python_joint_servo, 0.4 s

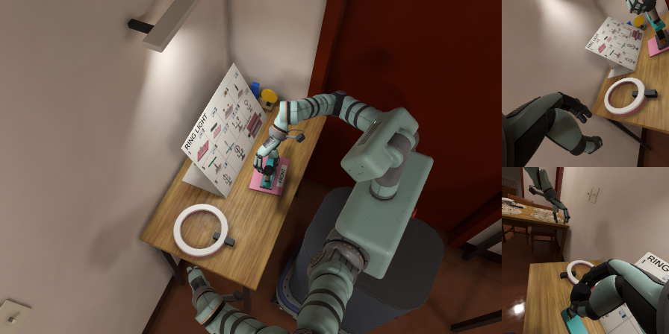R joints 56 40 -33 122 105 -90 59, 390 -8 225, -35 29 -89, 62 79 2, 25, tips 12 21 104, 19 58 105, 5 58 105. L joints 29 136 -55 127 22 17 72, 379 416 220, 16 -7 -98, -89 42 -18, 33, tips 13 -16 104, 20 -62 105, 6 -62 105. Torso joints 217. Base. Camera 121 570 1364, 25 -42 -87, -86 -52 1
right.servo_j([0.977, 0.696, -0.568, 2.123, 1.832, -1.578, 1.030])
right.gripper.move(0.025)
right.move_thumb(0.012, 0.021, 0.104)
right.move_index(0.019, 0.058, 0.105)
right.move_middle(0.005, 0.058, 0.105)
left.servo_j([0.505, 2.371, -0.965, 2.224, 0.386, 0.303, 1.260])
left.gripper.move(0.033)
left.move_thumb(0.013, -0.016, 0.104)
left.move_index(0.020, -0.062, 0.105)
left.move_middle(0.006, -0.062, 0.105)
torso.move(0.217)
base.move(0.000, 0.000, 0.000)

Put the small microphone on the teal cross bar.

right.servo_j([0.946, 0.688, -0.577, 2.120, 1.802, -1.564, 1.004])
right.gripper.move(0.018)
right.move_thumb(0.012, 0.022, 0.104)
right.move_index(0.019, 0.057, 0.104)
right.move_middle(0.005, 0.058, 0.104)
left.move_middle(0.006, -0.061, 0.105)
